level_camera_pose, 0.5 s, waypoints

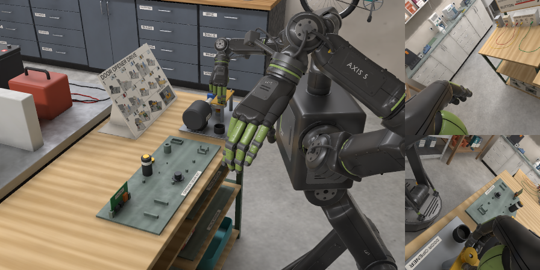R 75 817 1677, -2 100 0, -17 0 -99, 21, tips 15 30 124, 24 66 125, 7 66 125, -10 40 65, -21 39 58. L 84 431 675, 0 100 -1, 74 1 68, 96, tips 15 12 123, 21 -106 124, 4 -106 125, -13 -107 122, -28 -104 102. Base. Camera 939, -1 51 86, 100 1 0
R519704669498600500483500401021t500500500i500500500m500500500r500500500l500500500 L521608419500600499574501568096t500500500i500500500m500500500r500500500l500500500 B500500500

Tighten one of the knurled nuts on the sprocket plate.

R519704669498600500413499451005t502519493i498489497m499488496r500500494l501501495 L521608419500600499574500568096
